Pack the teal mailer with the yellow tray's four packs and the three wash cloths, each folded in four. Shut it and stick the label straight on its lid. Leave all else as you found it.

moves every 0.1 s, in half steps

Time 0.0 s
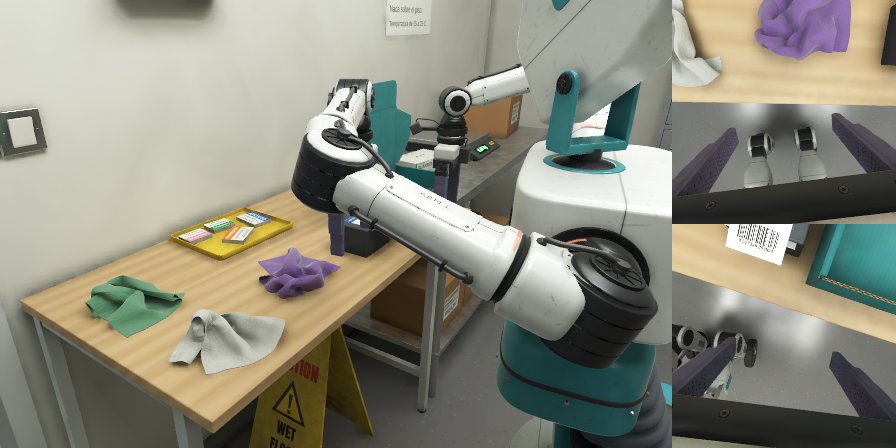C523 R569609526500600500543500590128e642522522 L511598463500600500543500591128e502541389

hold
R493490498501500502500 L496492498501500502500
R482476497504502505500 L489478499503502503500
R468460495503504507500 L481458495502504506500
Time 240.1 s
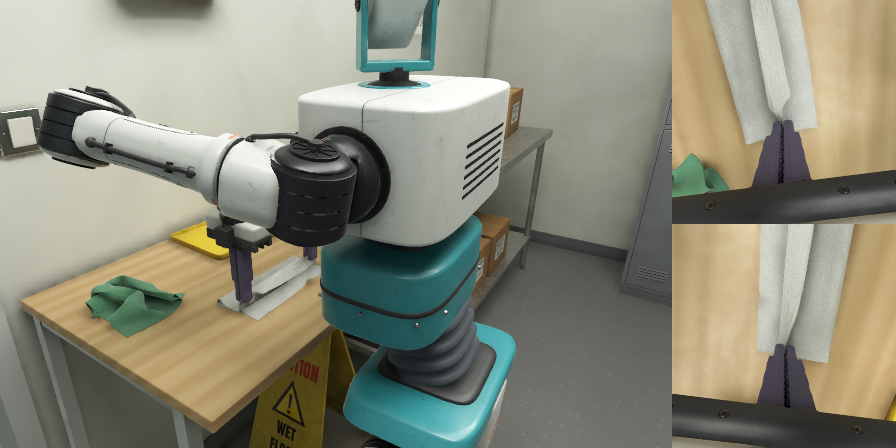C523 R487629507500600500418500557002e548552550 L456629461500600500582500443002e425531400

R505512496 L503514497
R502504499
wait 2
R498502501 L500502500
R498506501 L499506498
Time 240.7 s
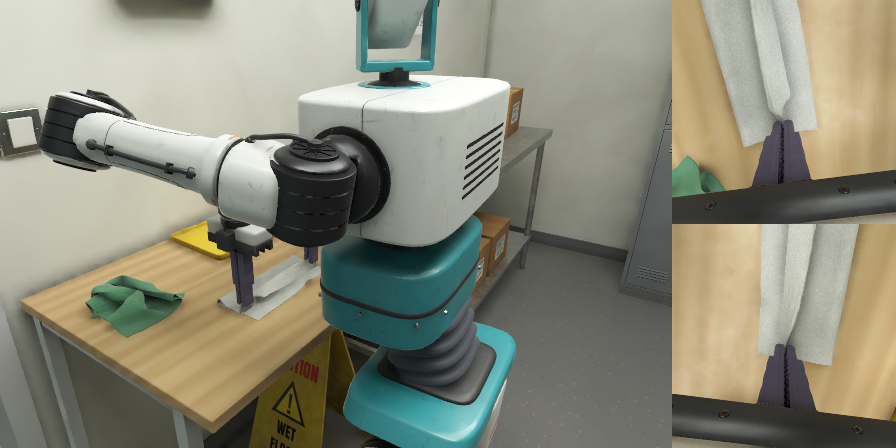C523 R488631507500600500418500557002e548553550 L456631460500600500582500443002e425532400

R498508501 L497510500
R497510503 L498510501
R498512504 L500512500
R500514503 L499512498
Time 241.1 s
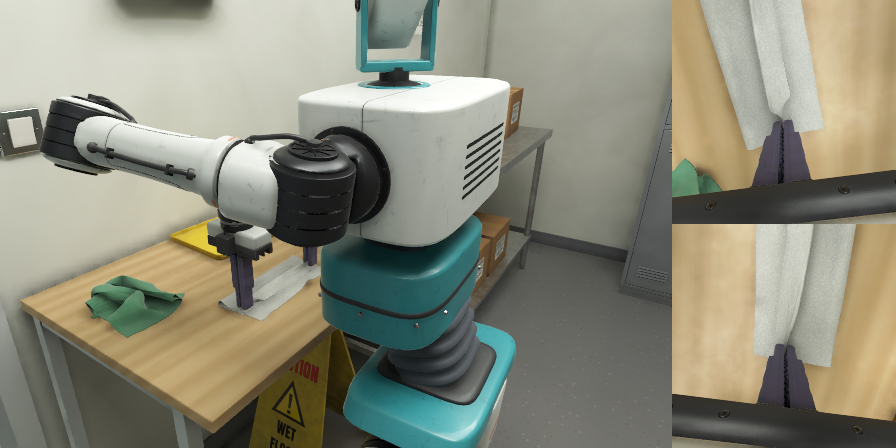C523 R487633507500600500418500557002e548554550 L456633460500600500582500443002e425533401

R498510501 L499510498
R498508501 L499508498
hold
hold
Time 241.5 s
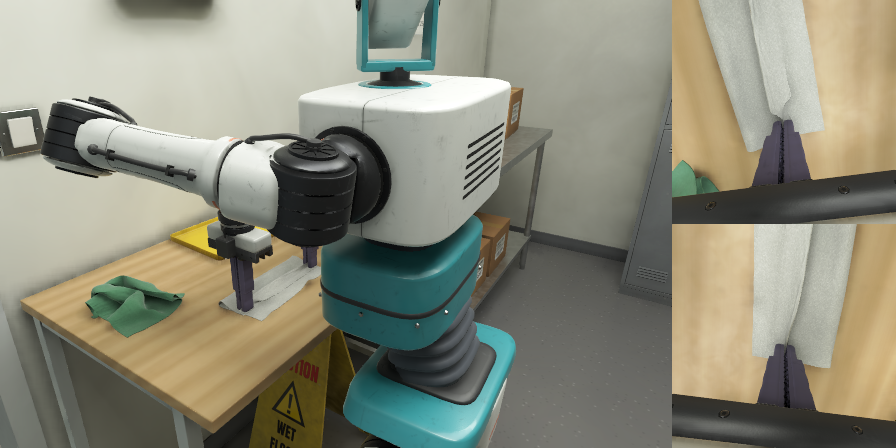C523 R487634507500600500418500557002e548554550 L456634460500600500582500443002e424534401

R502506499500500500510 L500506497500500500510
R506506498500500500511 L502506496
R507506497 L506506495
R509506495500500497515 L508506494497498500516
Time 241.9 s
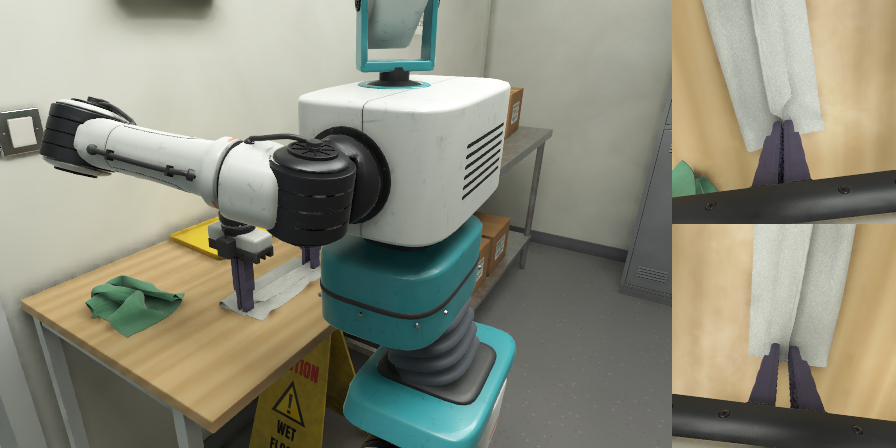C523 R487634507499600500418499557013e548555550 L457634460500600501582501443002e424534401

R509506495 L508506494
R509506495500500500506 L505504493499500498506
R509506495 L508504494
R509506495499500498506 L506504495500500500505
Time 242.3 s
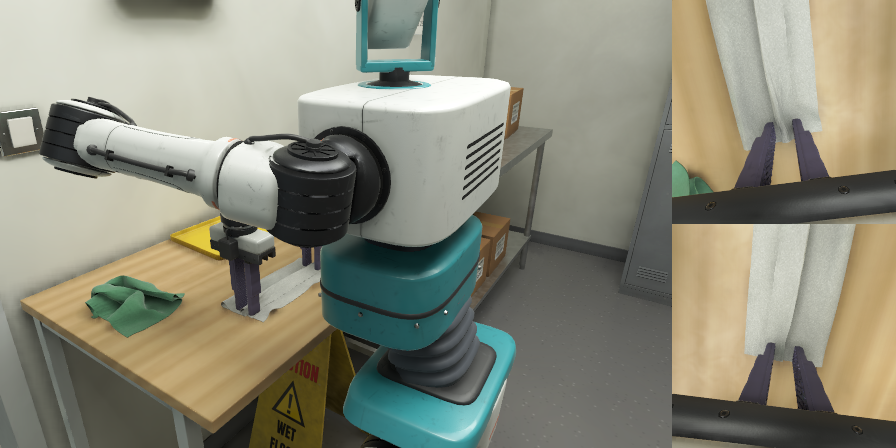C523 R489634506499600500418499557030e549555550 L458635459500600500582500443029e424534401

R509506495 L506504495
R509506495500500500506 L506502495500500500506
R509506495 L506502495
R508506494499500498506 L506502495499500498505
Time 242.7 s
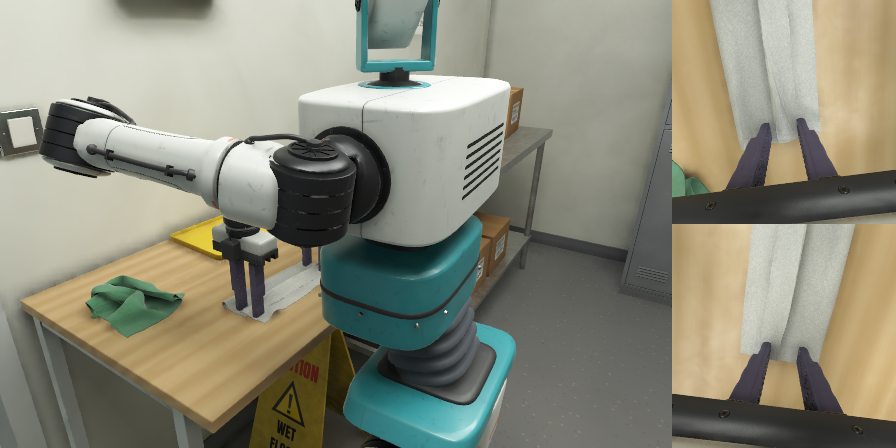C523 R490634505499600500418499557042e549555550 L459635458500600500582500443040e424534400

R508506494 L506502495
R509506495500500500506 L506502495500500500506
R509506495 L507502497
R509506495 L505502496
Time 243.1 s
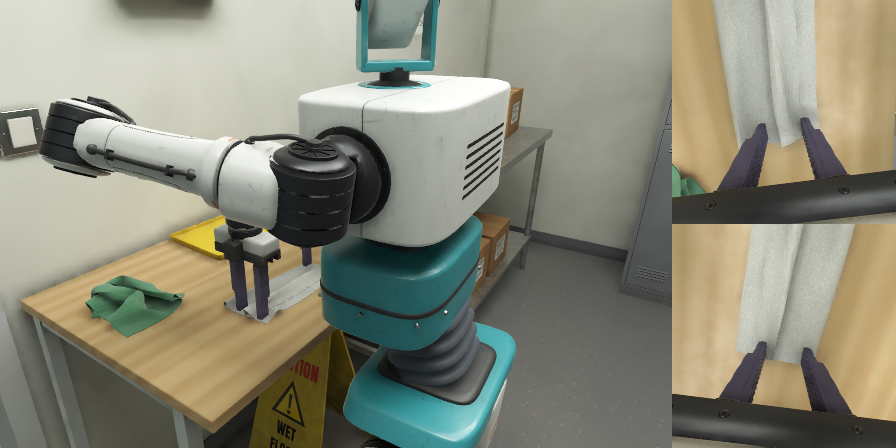C523 R491634504499600500418500557048e550555550 L460635457500600500582500443046e424534400

L503502497
hold
hold
R503508497499500496500 L500506500499500498500
R503512497497500493500 L500508500497500497500
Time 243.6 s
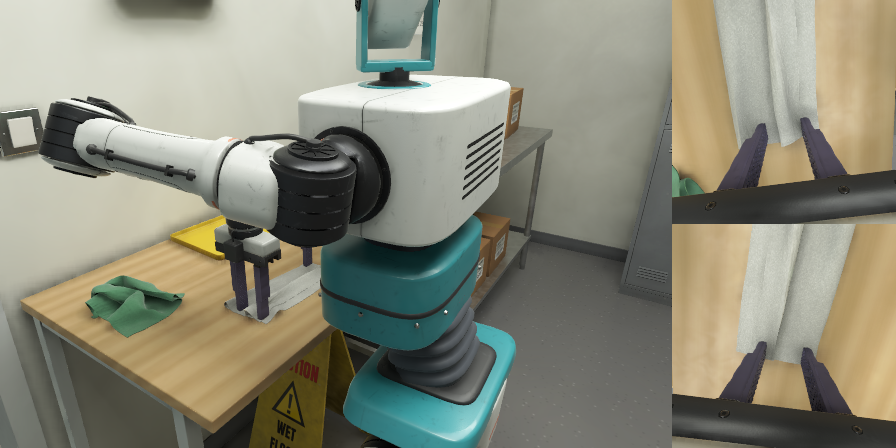C523 R491634504501600500418501557048e549555550 L461635457500600500582500443046e424534400

hold
hold
R504510499500500500503 L502508499499500498503
R506510498500500500507 L503508497499500498507
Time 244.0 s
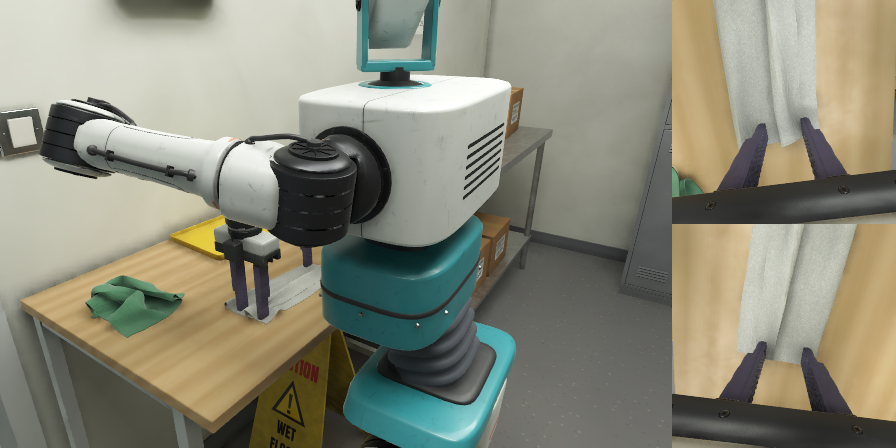C523 R491634504502600499418502557048e549555550 L461635457501600500582499443046e424534400

L505508496
R507510497500500500506 L506508495499500498510
hold
R506510498500500500504 L503508497499500498503
